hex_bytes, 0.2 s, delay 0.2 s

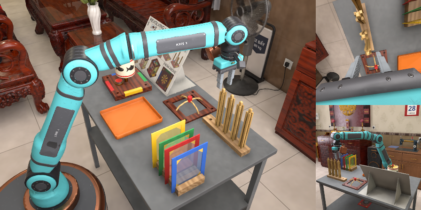R 262 661 951, 0 100 0, -86 -1 -51, 42. Base. Camera 918, -1 63 78, 100 1 0

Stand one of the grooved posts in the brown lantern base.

7F97F98F98008008009E3800800800
